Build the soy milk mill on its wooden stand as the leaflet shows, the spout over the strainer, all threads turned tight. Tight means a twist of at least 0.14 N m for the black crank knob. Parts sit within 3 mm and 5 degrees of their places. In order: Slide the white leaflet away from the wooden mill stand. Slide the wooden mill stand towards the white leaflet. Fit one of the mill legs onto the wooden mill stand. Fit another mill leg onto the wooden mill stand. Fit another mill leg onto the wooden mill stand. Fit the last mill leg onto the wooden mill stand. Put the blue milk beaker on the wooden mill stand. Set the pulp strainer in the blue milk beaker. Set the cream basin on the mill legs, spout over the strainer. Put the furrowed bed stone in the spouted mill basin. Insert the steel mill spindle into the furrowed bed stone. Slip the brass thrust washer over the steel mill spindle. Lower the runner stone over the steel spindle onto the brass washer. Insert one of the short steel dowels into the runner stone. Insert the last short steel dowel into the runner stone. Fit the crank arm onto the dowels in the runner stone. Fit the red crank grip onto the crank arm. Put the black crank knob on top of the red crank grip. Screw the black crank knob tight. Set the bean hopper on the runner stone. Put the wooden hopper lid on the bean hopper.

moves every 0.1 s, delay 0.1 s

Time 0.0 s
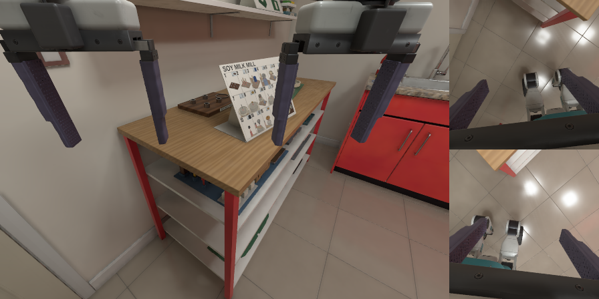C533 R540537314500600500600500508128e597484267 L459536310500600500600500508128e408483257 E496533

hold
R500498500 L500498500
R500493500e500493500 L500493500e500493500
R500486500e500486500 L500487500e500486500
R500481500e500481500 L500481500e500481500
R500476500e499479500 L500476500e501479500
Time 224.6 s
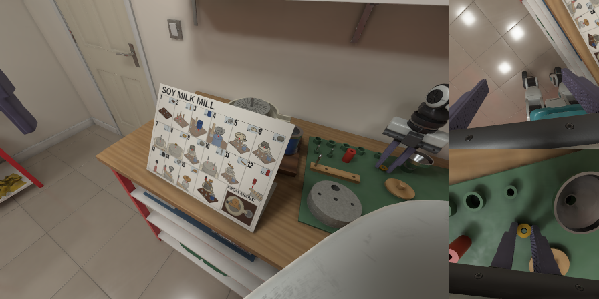C543 R640619354500600500571500429023e629545280 L426532285500600500586500550128e404479215 E470543

R492476498500498500500
R477473494500495500500
R462476491500491500500
R453479491499489500500e501505494
R449482492499488501500
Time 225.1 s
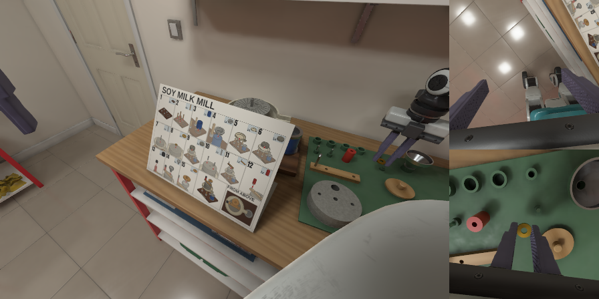C543 R626606351501600501579500439023e630546275 L426532285500600500586500550128e404479215 E470543

R448483494499488501500
R447482496499488501500
R447481499499487501500
R448481502499487501500
R448481505499488501500
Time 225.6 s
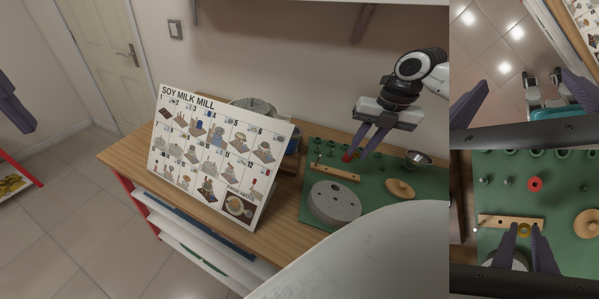C543 R600597349501600500590500456023e629544279 L426532285500600500586500550128e404479215 E470543

R448481508500488501500
R449481511500488501500
R450481514500488500500
R452481517500489500500
R453481520500489501500
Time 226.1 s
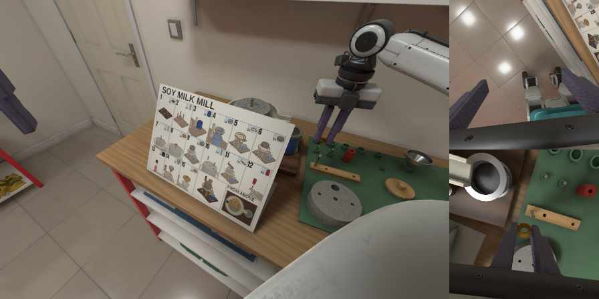C543 R573586354501600500598499478023e621536297 L426532285500600500586500550128e404479215 E470543

R454480523500488501500e469479534
R455481525501488500500
R457480528501488500500
R458482530500488501500
R460482532501488501500
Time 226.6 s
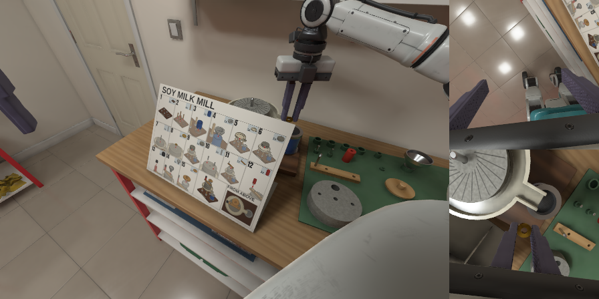C543 R546575370500600499600500502023e598524319 L426532285500600500586500550128e404479215 E470543

R462482534502488500500
R463483536501488500500e448484519
R466487536501489500500e446485515
R474495530502491500500
R484503522502494500500
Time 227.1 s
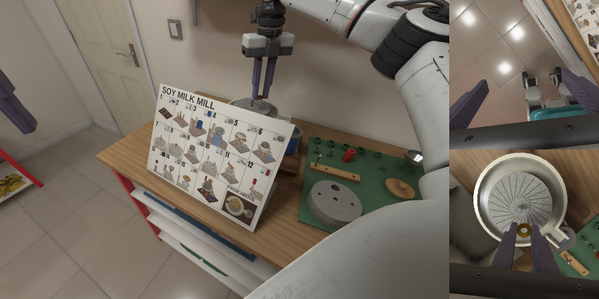C543 R528567386500600499598500522023e575517328 L426532285500600500586500550128e404479215 E470543

R493504512501497500500
hold
hold
hold
hold
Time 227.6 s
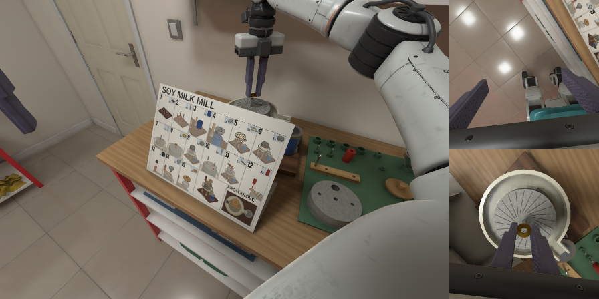C543 R525568390500600500597500526023e566517329 L426532285500600500586500550128e404479215 E470543

hold
R500502501
R500504502
R500506502
R500506502
R500506501
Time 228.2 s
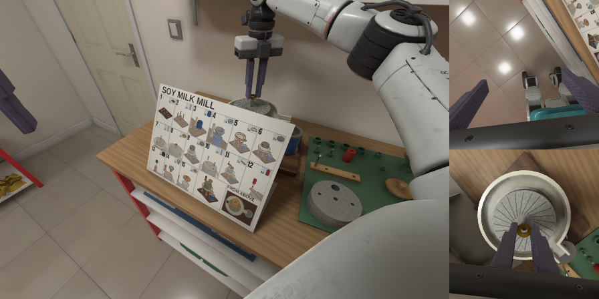C543 R525570391500600500597500526023e566518330 L426532285500600500586500550128e404479215 E470543

R500506500
R500506500
R500505500
R500505500
R500505500
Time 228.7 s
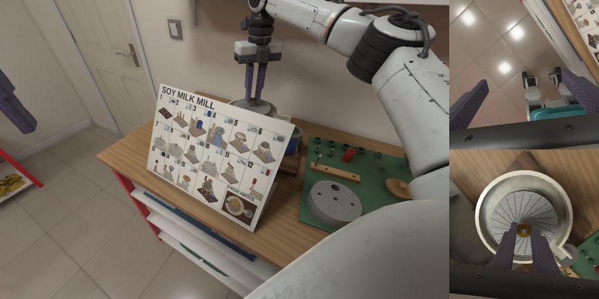C543 R525574391500600500597500526023e567520330 L426532285500600500586500550128e404479215 E470543

R500506500
R500506500
R500506500
R500505500
R500505500
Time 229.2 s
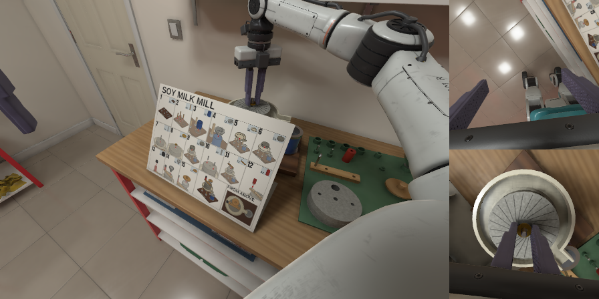C543 R525577391500600500597500526023e567521330 L426532285500600500586500550128e404479215 E470543

R500505500
R500506500
hold
hold
R500502500500500500516
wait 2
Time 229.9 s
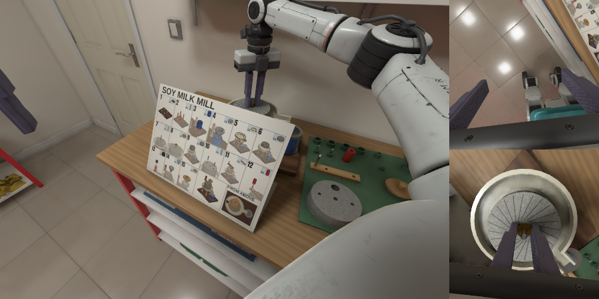C543 R525579391500600500597500526023e568522330 L426532285500600500586500550128e404479215 E470543

hold
hold
hold
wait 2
R500488500
R500474498500499500533
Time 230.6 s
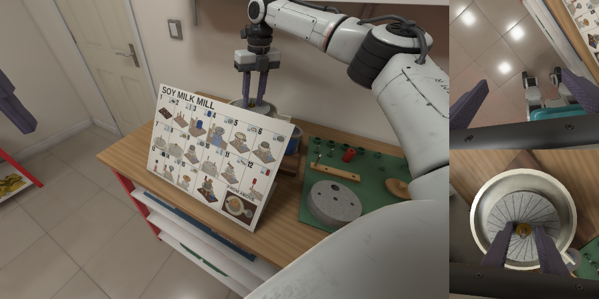C543 R525579391500600500597500526039e568522330 L426532285500600500586500550128e404479215 E470543

R505470487
R511476473500498500540e530489491
R516484462500497500540e543494487
R518492456500496500540e545500485
R515501462499497500540
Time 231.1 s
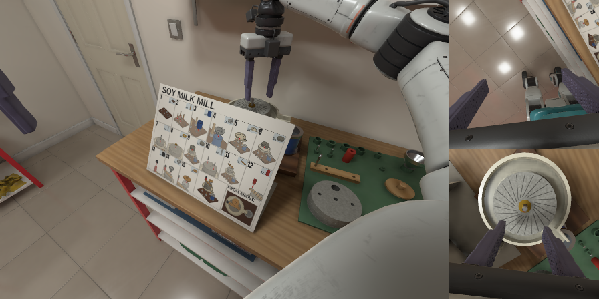C543 R529567381500600501596500529075e578517327 L426532285500600500586500550128e404479215 E470543

R511507472498498500540
R506507486499499500540
R502503495499500500540
R500501499499500500530
hold
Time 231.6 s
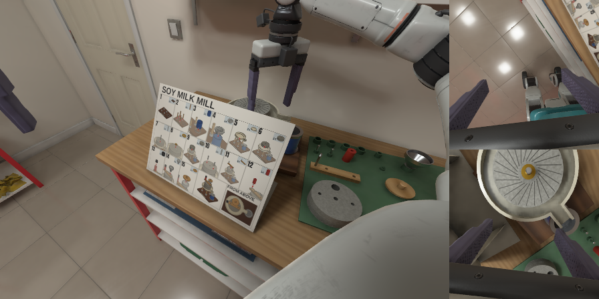C543 R534568368500600501595500532119e591519322 L426532285500600500586500550128e404479215 E470543

hold
R500500500
hold
hold
B500500496
B500500483
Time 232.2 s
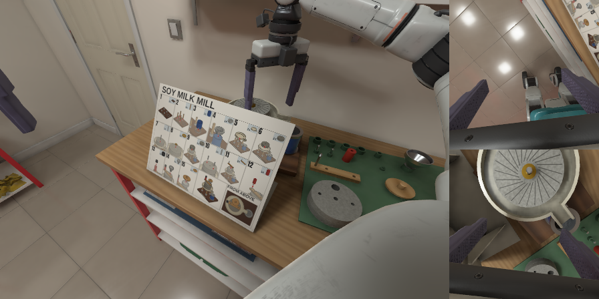C543 R534568368500600500595500532128e590519322 L426532285500600500586500550128e404479215 E470543

B500500466
R502500500 L502500501 B500500450
R503500500 B500500440
B500500436
B500500438
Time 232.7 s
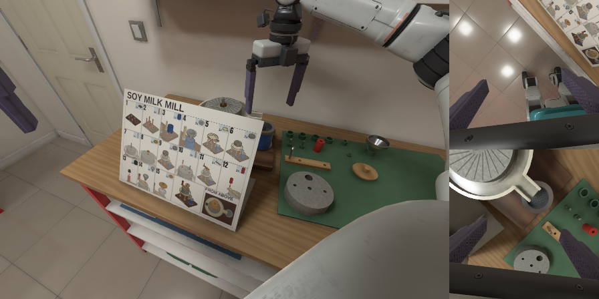C543 R534568368500600500595500532128e591520322 L427532285500600500586500550128e404479215 E470543

B500500446
B500500458
R499500500 B500500475
R498500500
L498500499
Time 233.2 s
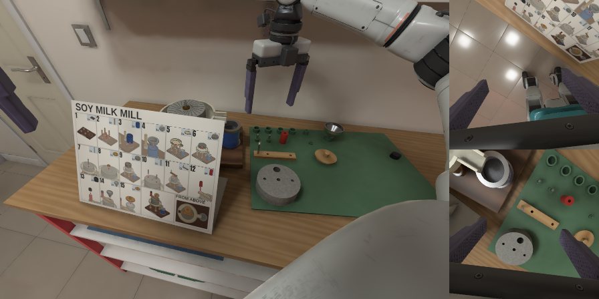C543 R534568368499600500595500532128e590520322 L427532285500600500586501550128e404479215 E470543

R498500500
hold
hold
hold
hold
R511499496500499500500
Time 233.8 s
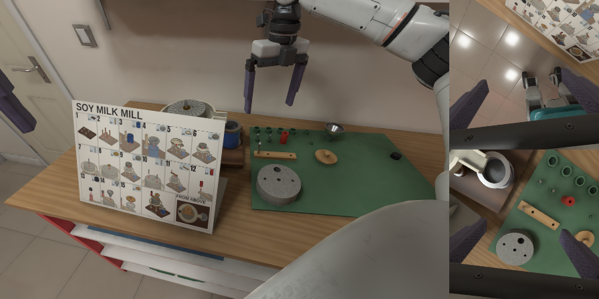C543 R534568368500600500595500532128e590519322 L426532285500600500586500550128e404479215 E470543

R523500492
R533509487500498500500
R538519481500497500500
R537526475500497500500
R532530470499498500500
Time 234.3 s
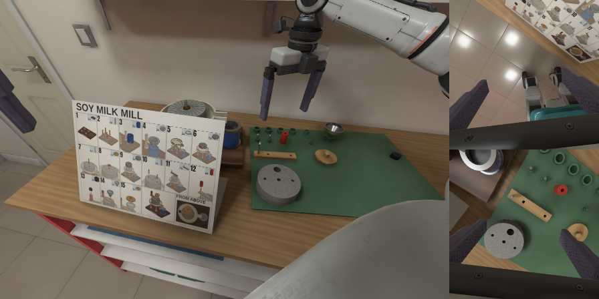C543 R549573361500600501593500536128e607527313 L426532285500600500586500550128e404479215 E470543

R522533465499498500500
R511533461499497500500
R499532459499497500500
R490531458499498500500
R482530459499498500500
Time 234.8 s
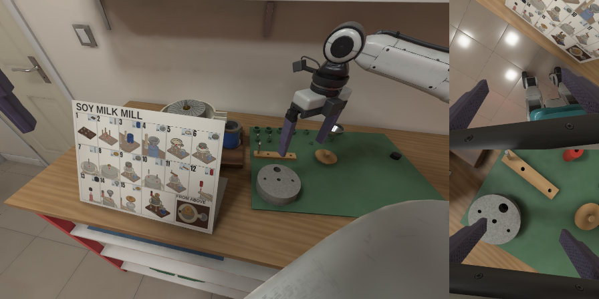C543 R556589344500600501592500540128e618534302 L426532285500600500586500550128e404479215 E470543

R478528463499497500500
R481525473
R486521483
R492512491500499501500
hold
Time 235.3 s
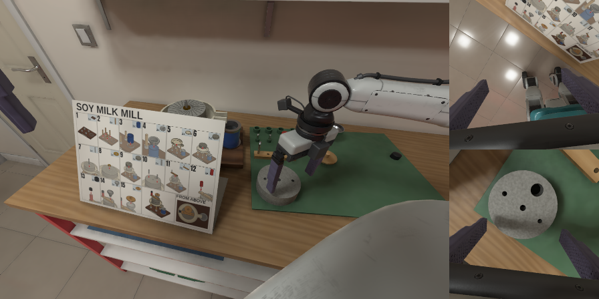C543 R547604326500600500590500543128e618536302 L426532285500600500586500550128e404479215 E470543

hold
hold
hold
hold
hold
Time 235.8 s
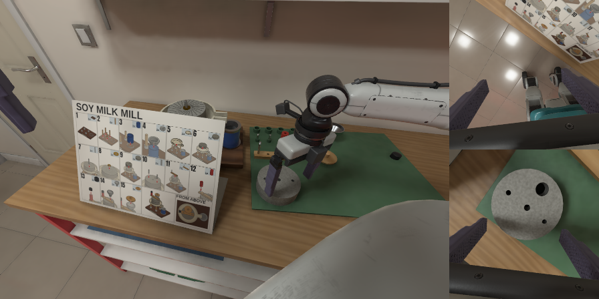C543 R546604326499600500590500543128e618536302 L426532285500600500586500550128e404479215 E470543

R500500501
hold
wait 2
R500511499
R500522499
R500524500
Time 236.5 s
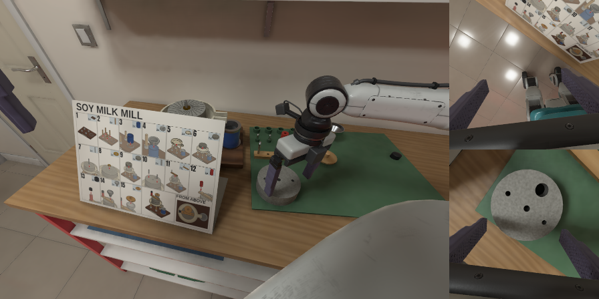C543 R546608326500600500590500543128e618537302 L426532285500600500586500550128e404479215 E470543

R499522501500501500500
R499519502
R498515503500500500500
R497509506
R496504507
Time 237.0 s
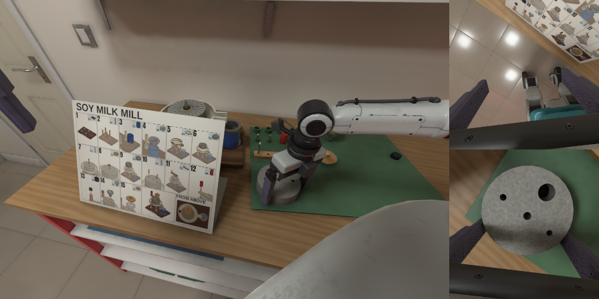C543 R546618327500600500590500543128e616537304 L426532285500600500586500550128e404479215 E470543

R498501505
R499500503
R499500501
hold
hold
R500500500500500500460
